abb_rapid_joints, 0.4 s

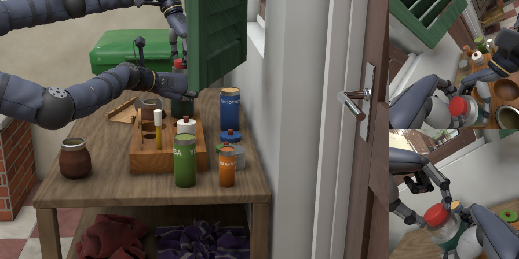R joints 66 -3 -79 66 10 -38 133, 656 241 881, 23 87 -44, 97 -26 0, 64, tips 15 7 125, 21 86 125, 4 86 125, -12 86 121, -27 82 109. L joints 93 44 -83 68 107 -68 -31, 658 240 958, 0 1 -100, -60 80 1, 35, tips 14 -18 124, 24 -68 126, 6 -69 125, -10 -42 56, -22 -42 51. Torso joints 585. Base. Camera 660 -1322 1321, 2 94 -35, 100 -3 -1
T_ROB_R: MoveAbsJ [66.2,-3.3,-78.9,66.5,9.8,-38.3,132.8], vmax, fine, tool0;
T_ROB_R: g_MoveTo 63.9;
T_ROB_R: Set_thumb [15.2,6.9,124.8];
T_ROB_R: Set_index [21.0,85.7,125.4];
T_ROB_R: Set_middle [3.8,85.9,125.4];
T_ROB_R: Set_ring [-12.2,85.6,121.1];
T_ROB_R: Set_little [-27.4,82.3,108.7];
T_ROB_L: MoveAbsJ [93.3,43.8,-82.7,68.2,106.6,-67.8,-30.8], vmax, fine, tool0;
T_ROB_L: g_MoveTo 35.2;
T_ROB_L: Set_thumb [14.4,-18.0,124.5];
T_ROB_L: Set_index [24.0,-67.9,125.5];
T_ROB_L: Set_middle [6.4,-68.5,125.2];
T_ROB_L: Set_ring [-10.4,-42.2,56.3];
T_ROB_L: Set_little [-21.9,-41.6,51.1];
Set_torso [584.6];
Set_base [0.0,0.0,0.0];

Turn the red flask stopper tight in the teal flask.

T_ROB_R: MoveAbsJ [66.3,-3.4,-79.0,66.4,10.2,-38.3,132.6], vmax, fine, tool0;
T_ROB_R: g_MoveTo 48.9;
T_ROB_R: Set_thumb [16.2,36.0,120.8];
T_ROB_R: Set_index [20.0,70.5,124.4];
T_ROB_R: Set_middle [3.8,77.1,124.5];
T_ROB_R: Set_ring [-11.8,80.9,120.8];
T_ROB_R: Set_little [-27.3,82.1,108.7];
T_ROB_L: MoveAbsJ [89.9,34.7,-73.3,49.5,112.2,-86.2,-62.4], vmax, fine, tool0;
T_ROB_L: g_MoveTo 20.2;
T_ROB_L: Set_thumb [16.0,-31.6,122.3];
T_ROB_L: Set_index [22.8,-59.6,123.6];
T_ROB_L: Set_middle [6.3,-63.0,123.3];
T_ROB_L: Set_ring [-10.1,-42.1,56.3];
T_ROB_L: Set_little [-21.4,-41.6,51.0];
Set_base [0.1,0.0,0.0];
